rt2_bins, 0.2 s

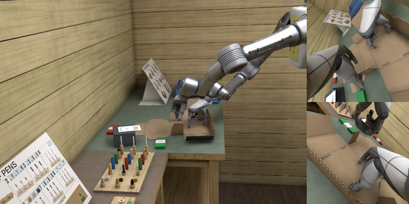R 608 -55 18, 1 0 -100, 92 39 1, 49, tips 11 6 134, 16 95 136, 7 47 80, -11 44 71. L 701 65 93, 24 12 -96, -32 95 3, 23, tips 15 -23 122, 17 -78 124, 7 -47 81, -11 -44 71. Base. Camera 500 1900 720, 17 -95 -27, -99 -16 -5

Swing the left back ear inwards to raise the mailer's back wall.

0 128 128 128 128 128 128 135 128 129 128 128 128 128 128 128 128 128 128 128 133 132 108 128 128 128 216 129 124 128 128 132 128 128 128 128 128 128 128 128 128 128
